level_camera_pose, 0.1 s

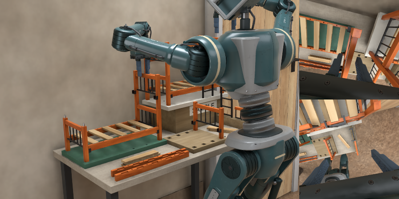R 371 124 1973, 0 100 -1, 80 0 60, 110. L -39 303 1819, 1 100 0, 80 -1 60, 34. Base. Camera 1406, -1 23 97, 100 4 0
R593531743500600499580500560110 L490576705501600500580499560034 B500500500

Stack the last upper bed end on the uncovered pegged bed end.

L491570705501600499585500552034
